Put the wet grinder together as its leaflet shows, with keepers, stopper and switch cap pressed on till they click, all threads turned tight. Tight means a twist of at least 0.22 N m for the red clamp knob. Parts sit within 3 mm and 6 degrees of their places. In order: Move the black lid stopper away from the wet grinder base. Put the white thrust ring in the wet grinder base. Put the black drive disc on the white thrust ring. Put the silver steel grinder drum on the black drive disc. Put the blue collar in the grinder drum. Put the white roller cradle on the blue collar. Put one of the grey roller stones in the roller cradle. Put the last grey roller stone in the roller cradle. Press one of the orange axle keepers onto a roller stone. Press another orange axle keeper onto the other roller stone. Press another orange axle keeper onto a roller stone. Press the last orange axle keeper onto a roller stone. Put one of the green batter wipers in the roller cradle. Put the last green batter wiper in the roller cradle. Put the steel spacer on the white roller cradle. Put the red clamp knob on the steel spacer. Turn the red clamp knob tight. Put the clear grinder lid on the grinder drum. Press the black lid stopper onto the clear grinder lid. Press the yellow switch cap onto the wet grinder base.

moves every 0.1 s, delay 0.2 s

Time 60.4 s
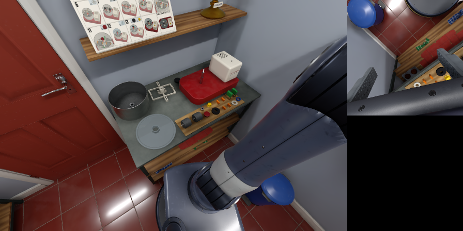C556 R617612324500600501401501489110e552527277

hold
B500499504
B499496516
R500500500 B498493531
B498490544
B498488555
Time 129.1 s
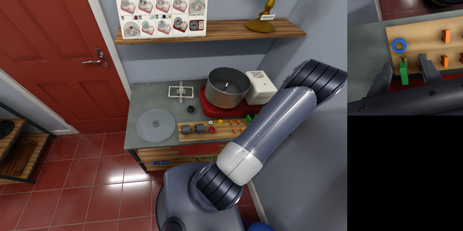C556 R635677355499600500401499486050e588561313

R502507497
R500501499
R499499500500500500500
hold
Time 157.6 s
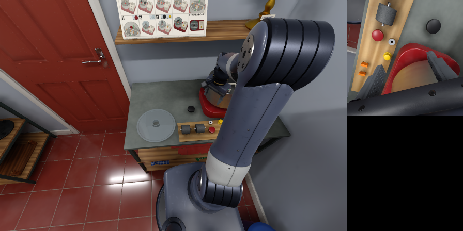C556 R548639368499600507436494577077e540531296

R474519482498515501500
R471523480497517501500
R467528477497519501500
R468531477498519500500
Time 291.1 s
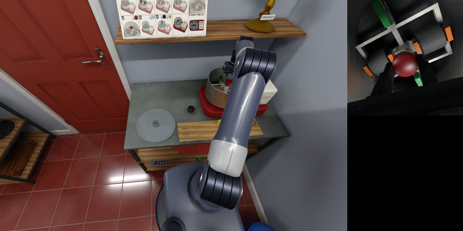C556 R585643410500600500600500492046e559562333

hold
R500499499500495500500
R500499499500485500500
R500500499500472500500
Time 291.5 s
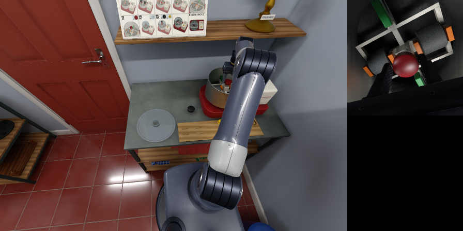C556 R585643410500600499600500495049e559562333

R500500499500459501500
R500499499500450501500
R500499499501446501500
R499499499501446501500
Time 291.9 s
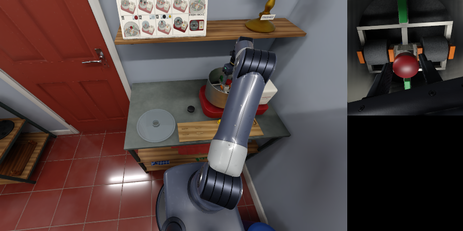C556 R585643410500600499580501560049e559562333

R500499499500447501500
R500499499500447500500
R500499499500447500500
R500499499500446501500
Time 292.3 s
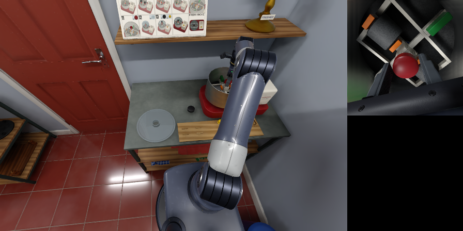C556 R585643410500600499521501598049e558562333

R500499499500447501500
R500499498500447501500
R500499498501446501500
R500500499501446501500
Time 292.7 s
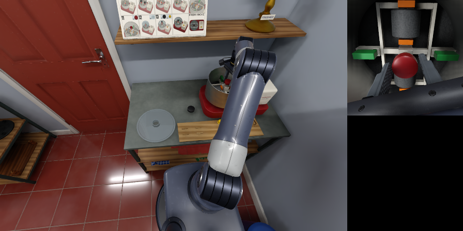C556 R585643410500600499443500582049e558562333

R500499499500447501500
R500499499500446500500
R500499499500446500500
R499499499500446501500
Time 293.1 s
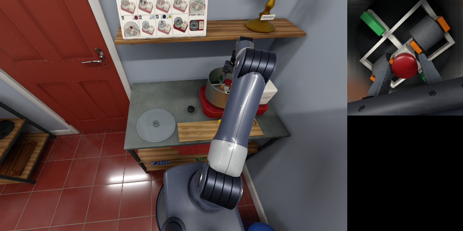C556 R585643410500600500401500514049e559562333

R500499499500446501500
R500499499501446501500
R500499499501447501500
R500499499500447500500
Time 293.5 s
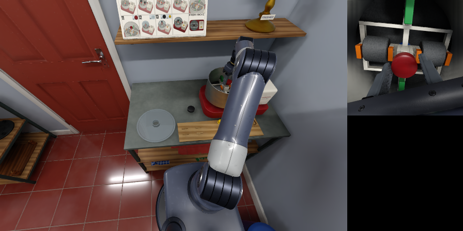C556 R585643410499600500423499436049e559562333

R500500499500447500500
R500500499500446501500
R500499498501446501500
R500499499501447501500
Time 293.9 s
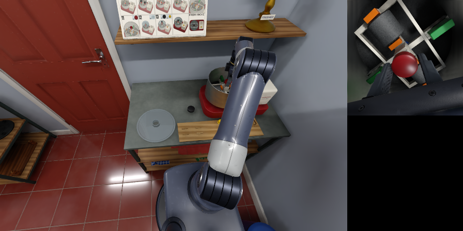C556 R585643410499600499505499400049e559562333

R500499499500447500500
R500499499500450500500
R499499499501461501500
R500499499501474501500
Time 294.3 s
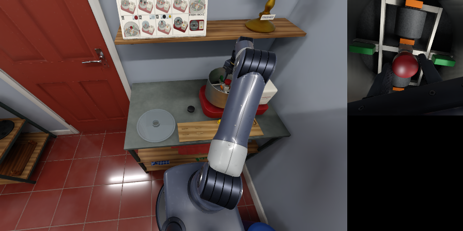C556 R585643410500600499572500431049e559562333

R500499499500488500500
R500499499
hold
R500499499500501500481
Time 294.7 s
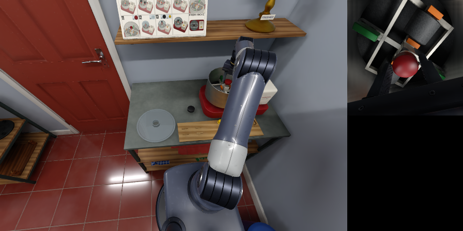C556 R585643410500600499583500444049e559562333

hold
hold
R499499499
hold
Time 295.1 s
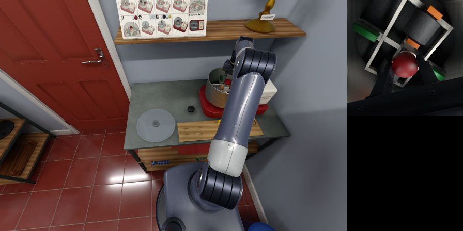C556 R585643410500600499583500444041e559562333

hold
R499499499500511500500
R499499499500524500500
R499499499500538500500
R499499499500549499500
R499499499500553499500
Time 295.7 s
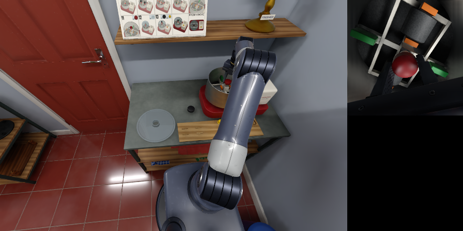C556 R585643410499600499566500425041e559562333

R499499499500553499500
R499499499499553499500
R499499499499554499500
R499499498499554499500
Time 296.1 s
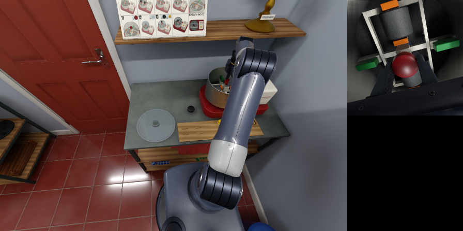C556 R585643410499600500482500402041e559562333

R499499498499555499500
R499499498499554500500
R499499498500554500500
R499499498500553499500
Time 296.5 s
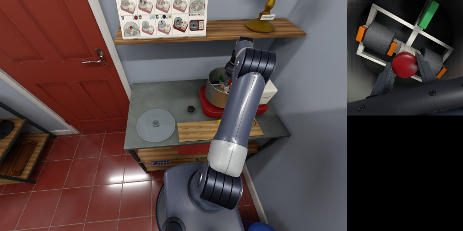C556 R585643410500600500421500438041e558562333

R499499498499554499500
R499499498499553499500
R499499498499553499500
R499499498499554499500
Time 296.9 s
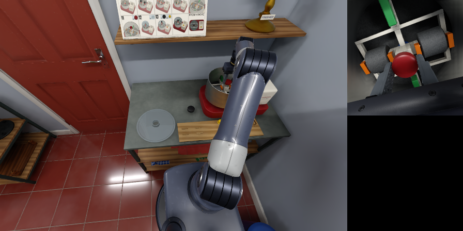C556 R585643410499600500401499515041e559562333

R499499498499554499500
R499499498499554499500
R498499498499554499500
R498499498498555499500
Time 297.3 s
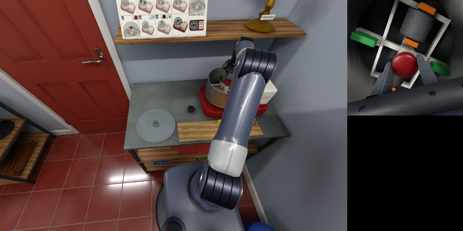C556 R585643410499600500443499582041e559562333

R498499498498554499500
R498499498498554499500
R498499498499554500500
R498499499499554500500
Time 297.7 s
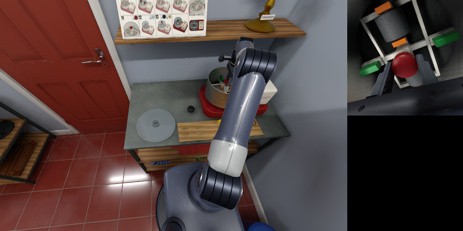C556 R585643410500600500522500598041e558562333

R498499499499553500500
R498499499499555500500
R498499499499553500500
R499499499500543500500
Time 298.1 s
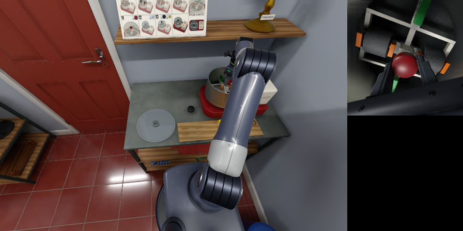C556 R585643410500600500586500550041e558562333

R499499499500530500500
R499499499500516500500
hold
hold
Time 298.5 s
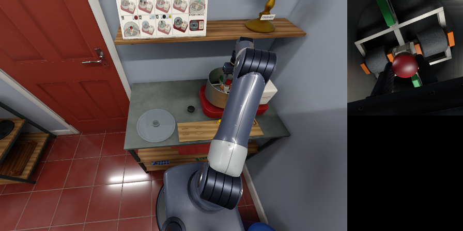C556 R585643410499600500600501495041e559562333

R499499499500500500510
R499499499500500500508
hold
hold
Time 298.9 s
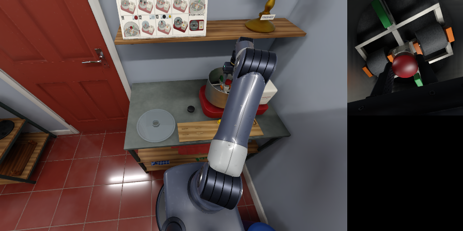C556 R585643410499600500600501493045e559562333

R500499499500498500500
R500499499500488500500
R500499499500476500500
R500499499500462500500
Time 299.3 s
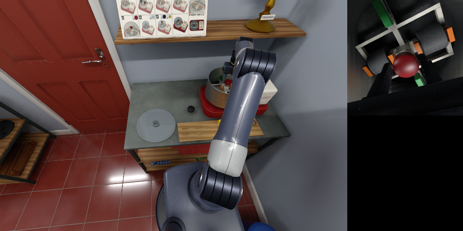C556 R585643410499600500600501497049e559562333

R500500499500452501500
R500500499500447501500
R500499499501446501500
R500498498501446501500
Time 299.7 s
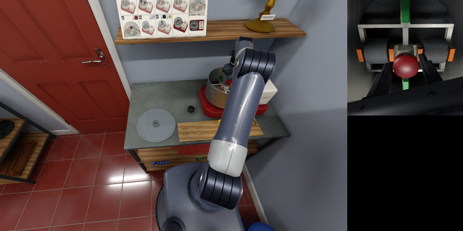C556 R585643410500600499583501555049e559563333

R500499498500446501500
R500499499500447500500
R500499500501446501500
R500499499500446501500
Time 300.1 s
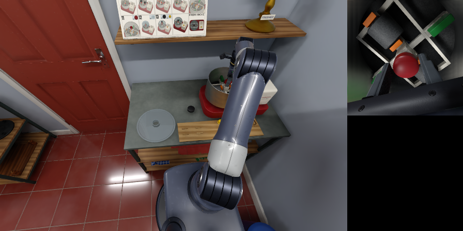C556 R585643410500600499507501600049e558562333

R500500499500447500500
R499499499500446501500
R500499498500446501500
R501499499501446501500
